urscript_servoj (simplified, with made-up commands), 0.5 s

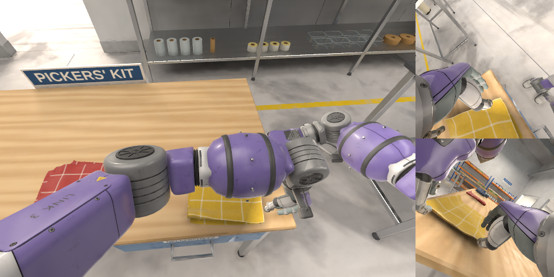R joints 50 46 -47 64 127 -73 -104, 441 -206 852, 2 46 -89, 3 89 46, 28, tips 15 25 124, 21 68 125, 4 69 125, -12 69 121. L joints 71 -14 -91 77 54 -80 1, 282 -201 852, 1 45 -89, 0 89 46, 27, tips 15 -26 124, 21 -68 125, 4 -67 125, -13 -68 122. Torso joints 496. Base. Head -5 52. Camera 124 -7 1382, 61 -5 -79, -9 -100 0
right: servoj([0.8704, 0.8069, -0.8245, 1.1128, 2.2225, -1.2737, -1.8084])
right: rq_move(181)
right: set_thumb([0.015, 0.025, 0.124])
right: set_index([0.021, 0.068, 0.125])
right: set_middle([0.004, 0.069, 0.125])
right: set_ring([-0.012, 0.069, 0.121])
left: servoj([1.2365, -0.2358, -1.5890, 1.3451, 0.9376, -1.3889, 0.0110])
left: rq_move(184)
left: set_thumb([0.015, -0.026, 0.124])
left: set_index([0.021, -0.068, 0.125])
left: set_middle([0.004, -0.067, 0.125])
left: set_ring([-0.013, -0.068, 0.122])
set_torso([0.496])
set_base([0.000, 0.000, 0.0000])
set_head([-0.0859, 0.9079])

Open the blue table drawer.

right: servoj([0.8492, 1.0320, -0.8409, 1.4714, 2.2051, -1.0276, -1.5298])
right: rq_move(96)
right: set_thumb([0.015, 0.009, 0.124])
right: set_index([0.021, 0.084, 0.125])
right: set_middle([0.004, 0.084, 0.125])
right: set_ring([-0.012, 0.085, 0.121])
left: servoj([1.2726, -0.0483, -1.4800, 1.6381, 0.9211, -1.3902, 0.1545])
left: rq_move(96)
left: set_thumb([0.015, -0.009, 0.124])
left: set_index([0.021, -0.084, 0.125])
left: set_middle([0.004, -0.084, 0.125])
left: set_ring([-0.013, -0.084, 0.122])
set_head([-0.0888, 0.9065])
